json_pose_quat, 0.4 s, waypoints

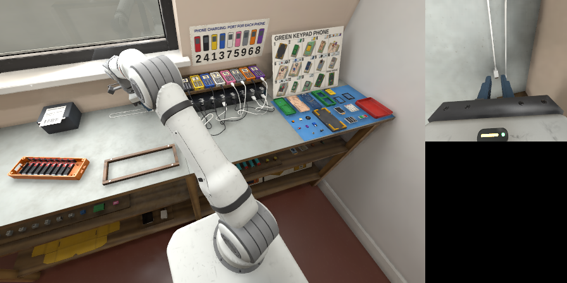R 728 143 36, 10 -28 -96, 98 -15 14, 21. Base. Camera -5 120 572, 59 -25 -77, -39 -92 0
{"arm": {"position": [0.728, 0.143, 0.036], "rotation": [0.140, 0.756, 0.637, -0.054], "gripper": 0.021}, "base": [0.000, 0.000, 0.000]}

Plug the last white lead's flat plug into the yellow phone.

{"arm": {"position": [0.731, 0.142, 0.016], "rotation": [0.140, 0.753, 0.641, -0.054]}}
